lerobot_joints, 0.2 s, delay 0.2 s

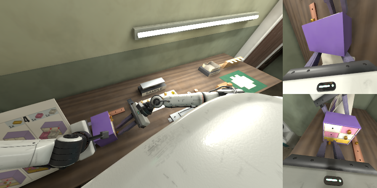R joints 23 54 -58 113 -85 35 121, 355 -46 28, 11 84 -54, 99 -13 0, 26. L joints 100 18 -131 126 -141 66 30, 415 73 47, 51 -7 -85, -85 12 -52, 70. Torso joints 387. Base. Camera 135 -42 552, 54 -36 -76, -55 -84 0
{"right_j1.pos": 22.8, "right_j2.pos": 54.3, "right_j3.pos": -58.1, "right_j4.pos": 113.2, "right_j5.pos": -85.4, "right_j6.pos": 35.4, "right_j7.pos": 121.3, "right_grip.pos": 20, "left_j1.pos": 99.6, "left_j2.pos": 18.2, "left_j3.pos": -131.1, "left_j4.pos": 126.3, "left_j5.pos": -140.6, "left_j6.pos": 65.8, "left_j7.pos": 29.5, "left_grip.pos": 55, "t1.pos": 387.4, "forward.pos": 0.0, "left.pos": 0.0, "turn_left.pos": 0.0}

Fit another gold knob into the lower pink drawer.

{"right_j1.pos": 23.0, "right_j2.pos": 53.5, "right_j3.pos": -58.5, "right_j4.pos": 112.7, "right_j5.pos": -86.3, "right_j6.pos": 35.4, "right_j7.pos": 121.8, "right_grip.pos": 20, "left_j1.pos": 99.6, "left_j2.pos": 18.2, "left_j3.pos": -131.1, "left_j4.pos": 126.3, "left_j5.pos": -140.6, "left_j6.pos": 65.8, "left_j7.pos": 29.5, "left_grip.pos": 55, "t1.pos": 387.3, "forward.pos": 0.0, "left.pos": -0.1, "turn_left.pos": 0.0}
